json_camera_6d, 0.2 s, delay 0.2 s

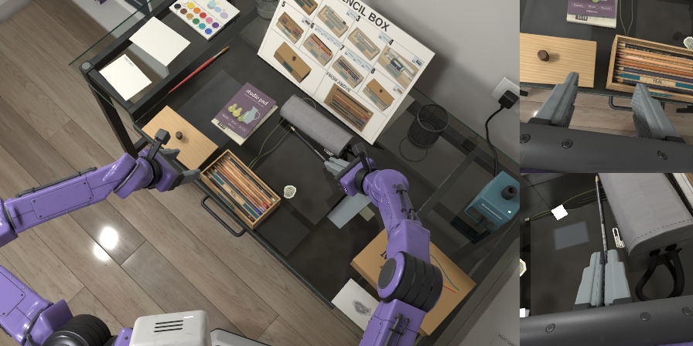R 188 -21 1401, -51 -29 81, 75 -61 26, 6. L -180 -20 1281, 46 -13 88, 70 66 -27, 63. Base. Camera 2058, 1 -38 -93
{"right": {"position": [0.188, -0.021, 1.401], "rotation": [-0.421, -0.736, -0.531, 0.748, -0.613, 0.256], "gripper": 0.006}, "left": {"position": [-0.180, -0.020, 1.281], "rotation": [0.547, -0.741, -0.390, 0.701, 0.660, -0.270], "gripper": 0.063}, "base": [0.000, 0.000, 0.000]}

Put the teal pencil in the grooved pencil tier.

{"right": {"position": [0.143, -0.005, 1.352], "rotation": [-0.431, -0.736, -0.522, 0.743, -0.618, 0.257], "gripper": 0.000}, "left": {"position": [-0.181, -0.020, 1.280], "rotation": [0.547, -0.741, -0.390, 0.701, 0.660, -0.270], "gripper": 0.063}, "base": [0.000, 0.000, 0.000]}
